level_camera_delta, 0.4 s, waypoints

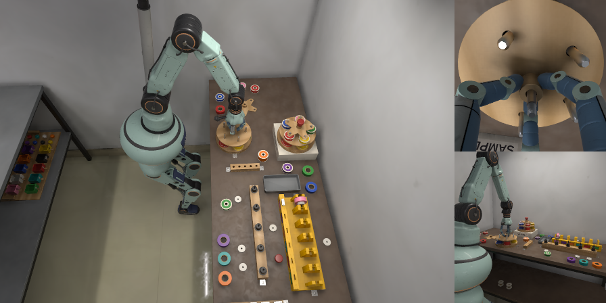R 37 1208 911, -2 100 -1, 25 1 97, 19, tips 0 -17 146, 16 9 146, -15 9 146. Base. Camera 1290, 0 84 54, 100 0 0

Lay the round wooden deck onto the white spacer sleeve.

R501503500500500500499t500498500i501501500m500501500 B500500500
